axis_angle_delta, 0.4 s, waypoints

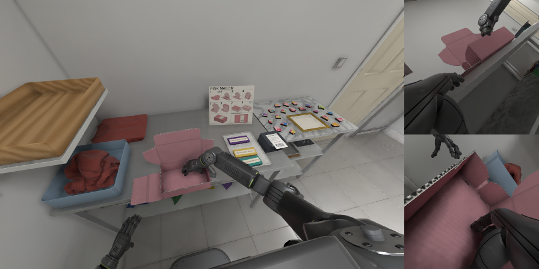R 501 -47 853, 15 0 -99, 13 99 2, 81, tips 13 -8 103, 17 83 106, 4 88 105, -11 86 102, -23 84 88. L 318 250 759, 61 -41 -68, -56 38 -73, 81, tips 11 31 89, 17 -110 91, 3 -111 91, -11 -111 88, -26 -106 69. Base. Camera 128 -17 1522, 69 -15 -70, -21 -98 0

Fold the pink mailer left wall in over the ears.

right position: -0.1 -0.1 -1.1; rotation: -0.81 0.57 -0.14 1.1; gripper: 6.9; thumb: 0.6 0.5 0.1; index: 0.3 1.0 -0.5; middle: -0.1 -0.5 0.1; ring: 0.0 0.0 0.0; little: 0.0 0.1 -0.1
left position: 5.1 -0.3 -0.3; rotation: -0.21 -0.31 0.93 4.6; gripper: 8.0; thumb: 0.2 0.0 0.0; index: 0.0 0.0 -0.1; middle: 0.0 0.0 0.0; ring: 0.0 0.1 0.1; little: 0.0 0.0 0.0
base: 0.0 0.0 0.0
